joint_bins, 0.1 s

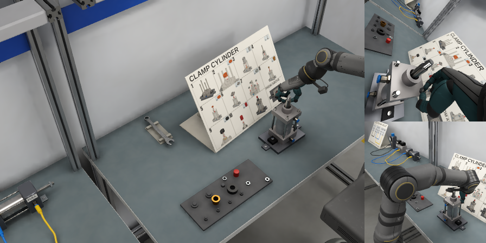R joints 30 7 27 106 34 47 -68, 489 51 136, 0 0 -100, 71 70 0, 3, tips 14 27 90, 15 49 92, 6 37 60. Torso joints 511. Base. Camera -191 990 1220, 56 -40 -72, -61 -79 -3

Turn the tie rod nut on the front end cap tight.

128 128 128 128 128 128 128 25 128 127 128 128 129 128 128 128 128 128 128 128 128
